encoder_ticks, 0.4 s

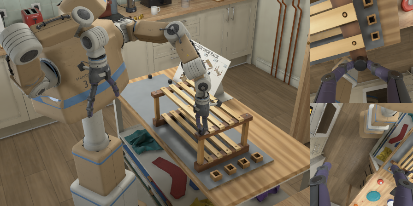R joints 145 28 -100 117 -83 50 87, 284 -202 526, 0 0 -100, 0 100 0, 126, tips 0 -74 146, 0 74 147. L joints 100 2 -128 60 -61 27 -72, 485 163 242, -1 0 -100, 73 -69 -1, 20, tips 0 17 145, 0 -19 146. Torso joints 749. Base. Camera 1010 -966 1161, -47 70 -53, 85 53 -5
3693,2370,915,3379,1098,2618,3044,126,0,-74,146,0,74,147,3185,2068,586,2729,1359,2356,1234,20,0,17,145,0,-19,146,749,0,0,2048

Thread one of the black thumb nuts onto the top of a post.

3692,2370,915,3379,1099,2617,3045,126,0,-74,146,0,74,147,3187,2068,578,2741,1371,2356,668,5,0,-14,127,0,26,117,750,0,0,2048
